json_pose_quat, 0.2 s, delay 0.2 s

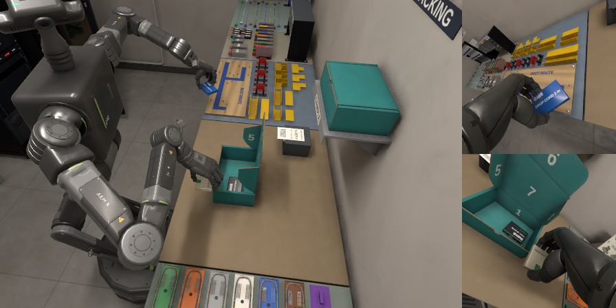R 370 -142 984, 1 0 -100, 99 -15 1, 53, tips 15 9 125, 21 76 126, 4 77 125, -13 77 121, -28 90 109. L 373 414 1003, 0 0 -100, -89 -47 0, 49, tips 15 -15 124, 21 -79 125, 4 -79 125, -12 -78 122, -27 -76 109. Base. Camera 398 -736 1733, 6 69 -72, 100 -7 2
{"right": {"position": [0.370, -0.142, 0.984], "rotation": [0.003, 0.757, 0.653, 0.001], "gripper": 0.053, "thumb": [0.015, 0.009, 0.125], "index": [0.021, 0.076, 0.126], "middle": [0.004, 0.077, 0.125], "ring": [-0.013, 0.077, 0.121], "little": [-0.028, 0.090, 0.109]}, "left": {"position": [0.373, 0.414, 1.003], "rotation": [0.001, -0.856, 0.517, 0.000], "gripper": 0.049, "thumb": [0.015, -0.015, 0.124], "index": [0.021, -0.079, 0.125], "middle": [0.004, -0.079, 0.125], "ring": [-0.012, -0.078, 0.122], "little": [-0.027, -0.076, 0.109]}, "base": [0.000, 0.000, 0.000]}

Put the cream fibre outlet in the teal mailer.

{"right": {"position": [0.406, -0.043, 0.981], "rotation": [0.000, 0.764, 0.645, -0.002], "gripper": 0.038, "thumb": [0.016, 0.028, 0.123], "index": [0.021, 0.067, 0.124], "middle": [0.004, 0.071, 0.124], "ring": [-0.013, 0.075, 0.121], "little": [-0.027, 0.090, 0.109]}, "left": {"position": [0.373, 0.414, 1.002], "gripper": 0.034, "thumb": [0.015, -0.033, 0.121], "index": [0.021, -0.069, 0.124], "middle": [0.004, -0.074, 0.124], "ring": [-0.012, -0.076, 0.122]}}
